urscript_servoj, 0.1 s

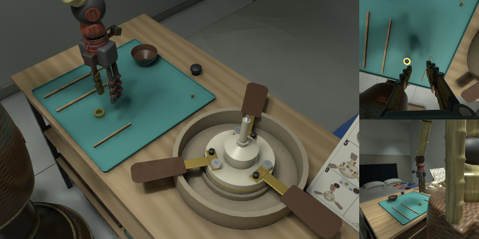R joints 13 4 41 106 -1 28 144, 466 -102 133, 1 -1 -100, 41 -91 1, 44. Torso joints 254. Base. Camera 169 -857 868, 40 54 -74, 79 -61 -1
servoj([0.2269, 0.0777, 0.7175, 1.8448, -0.0185, 0.4906, 2.5135])
rq_move(170)
set_torso([0.254])
set_base([0.000, 0.000, 0.0000])

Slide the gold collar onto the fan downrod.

servoj([0.1387, 0.0768, 0.7714, 1.8903, -0.0015, 0.3964, 2.5869])
set_base([0.000, 0.000, 0.0002])
